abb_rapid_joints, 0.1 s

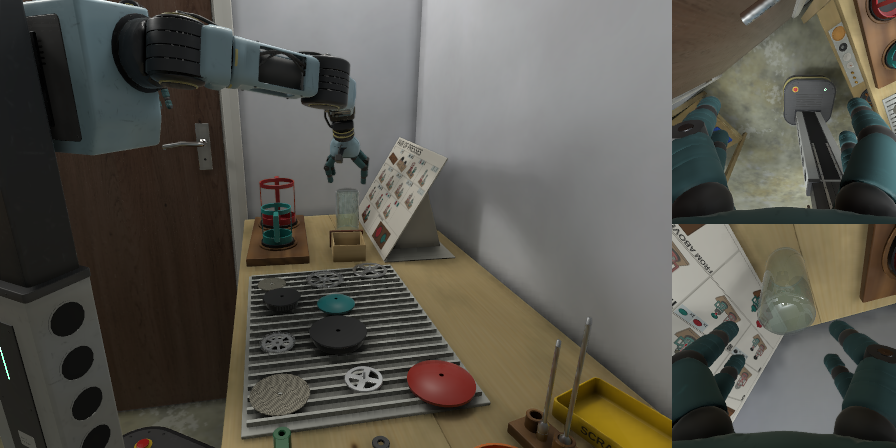R joints 78 37 -90 61 -100 55 104, 675 -269 935, 40 8 -91, -20 98 0, 82, tips 19 -49 131, 19 49 131, -19 50 131, -19 -49 131. L joints 116 59 -97 117 -71 98 -32, 403 217 1149, 0 0 -100, 0 -100 0, 112, tips 19 66 131, 19 -66 131, -19 -66 131, -19 66 131. Torso joints 759. Base. Camera -480 -759 1201, 86 40 -32, 42 -91 -1
T_ROB_R: MoveAbsJ [78.2,37.4,-90.5,60.5,-100.5,55.0,104.4], vmax, fine, tool0;
T_ROB_R: g_MoveTo 82.4;
T_ROB_R: Set_thumb [18.9,-49.4,131.4];
T_ROB_R: Set_index [18.6,49.2,131.5];
T_ROB_R: Set_middle [-18.6,49.6,131.4];
T_ROB_R: Set_ring [-18.6,-48.9,131.5];
T_ROB_L: MoveAbsJ [116.4,59.2,-96.7,116.7,-70.7,98.3,-31.9], vmax, fine, tool0;
T_ROB_L: g_MoveTo 111.7;
T_ROB_L: Set_thumb [18.6,66.1,131.0];
T_ROB_L: Set_index [18.6,-66.1,131.0];
T_ROB_L: Set_middle [-18.6,-66.1,131.0];
T_ROB_L: Set_ring [-18.6,66.1,131.0];
Set_torso [759.2];
Set_base [0.0,0.0,0.0];

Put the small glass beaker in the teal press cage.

T_ROB_R: MoveAbsJ [78.0,35.4,-91.6,59.1,-103.4,54.9,112.4], vmax, fine, tool0;
T_ROB_R: g_MoveTo 82.7;
T_ROB_R: Set_thumb [18.9,-49.3,131.4];
T_ROB_R: Set_index [18.6,49.6,131.4];
T_ROB_R: Set_middle [-18.6,49.4,131.3];
T_ROB_R: Set_ring [-18.6,-49.3,131.4];
